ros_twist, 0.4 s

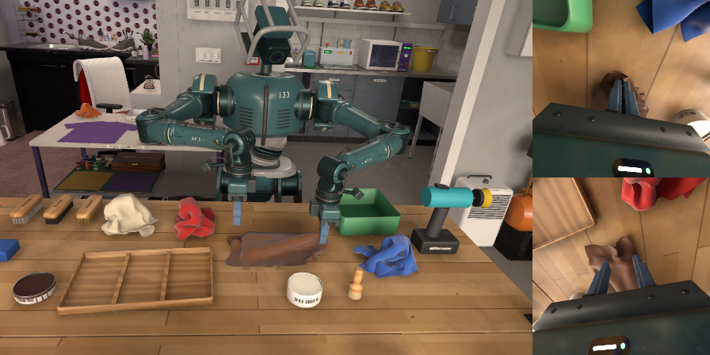R 514 -76 94, 1 -1 -100, -100 1 -1, 40. L 517 160 33, -1 0 -100, 100 0 -1, 3. Base. Camera 1350 -55 604, -90 5 -43, 3 100 6

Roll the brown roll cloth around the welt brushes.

right_twist: {linear: {x: 0.076, y: -0.011, z: -0.056}, angular: {x: 0.00, y: 0.04, z: 0.00}}
right_gripper: {position: 0.048}
left_twist: {linear: {x: 0.000, y: 0.000, z: 0.000}, angular: {x: 0.00, y: 0.00, z: 0.00}}
left_gripper: {position: 0.000}
cmd_vel: {linear: {x: 0.000, y: 0.000}, angular: {z: 0.000}}
